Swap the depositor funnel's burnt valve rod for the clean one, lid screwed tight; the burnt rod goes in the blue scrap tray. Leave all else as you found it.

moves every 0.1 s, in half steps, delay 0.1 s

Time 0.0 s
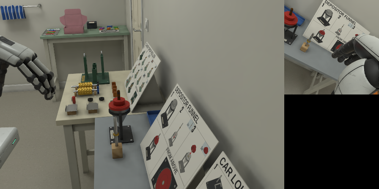C524 R407590458500600499600500502136t521485675i530648677m506649678r482650673l460647646e305546527

hold
B502497500
B508490500
B517480500
B525470500
R504502496 B531462500
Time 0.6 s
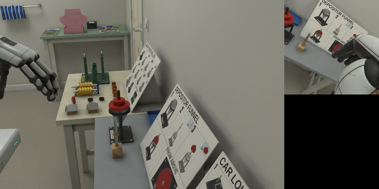C524 R410590454500600499600500502136t521484675i530648677m506649678r482650673l460647646e309546523

B535457500
B538454500
B539452500
B538453500
B537455500
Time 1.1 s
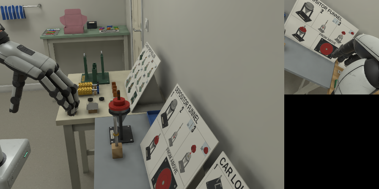C524 R432590428500600499600500502136t521484675i530648677m506649678r482650673l460647646e329546500

B532460500
B526467500
B520476500
B512486499
hold
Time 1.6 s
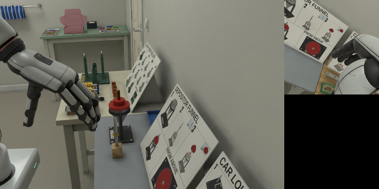C524 R448590410499600500600501502136t521484675i530648677m506649678r482650673l460647646e345546480

hold
hold
hold
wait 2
Ri501500500r500495501
Ri502500500m501500500r500467498l502482507
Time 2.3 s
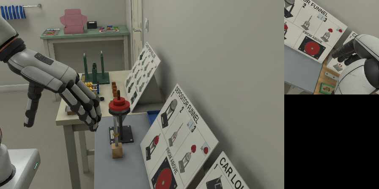C524 R448590410500600500600500502136t521484675i530648677m506649678r482650673l460647646e346546479

Ri503500500m502500500r502419471l506440504
Rm503500500r503417436l510412472
Rr503448428l508432436
Ri501500500r501487452l503470440
Rr501500482l501498469
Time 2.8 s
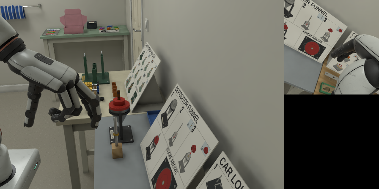C524 R448590410500600500600500502136t521484675i533648677m508649678r485557613l469557620e346546479

Rr500501495l500503492
R502500504t500503501i500493501m500496500r500500498l501501495
R507500517t500509501i500488501m500491500
R515502539500504500500t500511501i500486500m500488500
R527506566500508500500t500511500i500489500m500488500
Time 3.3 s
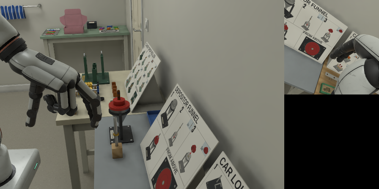C524 R448590411500600500600500502133t521488676i533641678m509645678r486557594l470556585e346546480

R537508589500510500500t500511500i500489500m500488500
R543508605500512500500t500513500i500487500m500488500
R543506611500516500500t500514500i500488500m500488500
R541506613500520498500t500512500i500488500m500488500
R539508607500524498500t500511500i500490500m500488500
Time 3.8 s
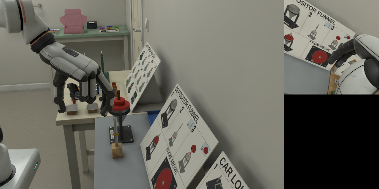C524 R459592436498600499600502490093t521508677i533620678m509625678r486557594l470555585e335548479

R537506605500526498500t500510500i500495500m500489500
R534508602502526498500t500503500i500496500m500495500
R532508598502530498500t500503500m500496500
R530506598502534498500t500498500i501500500m501500500
R529506606502538500500t500509499i500496499m500495499r500500498l500500498
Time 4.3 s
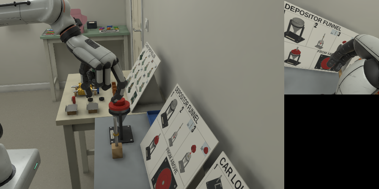C524 R468594464499600499594500466070t522519677i533610678m509612678r486557594l470555585e334548468

R527508610502542500500t500502500i500499500m500499500r501500500l501500500
R526510616502548500500t500507500i499496500m500496500r500500499l500500499
R524512620502554502500t500499500i500502500m500501500r500500501l500500501
R518514617502556504500t500499500i500502500m500501500
R511516613502560504500
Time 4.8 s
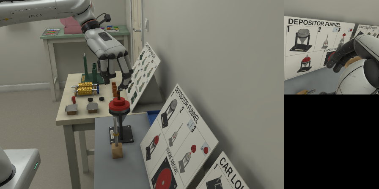C524 R475596492501600499575499433062t522525676i533607678m509608678r486557593l470555584e356545469

R503518604502560504500
R496522595502556504500
R492520569502544504500
R491514541502528504500
R495506514504514504500
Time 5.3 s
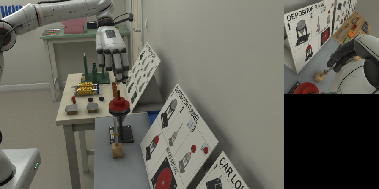C524 R476601523502600499526498403065t521523676i533610678m509610678r486557594l469555585e381551489

R496502502
R498500498
hold
R498500498500500502500
hold
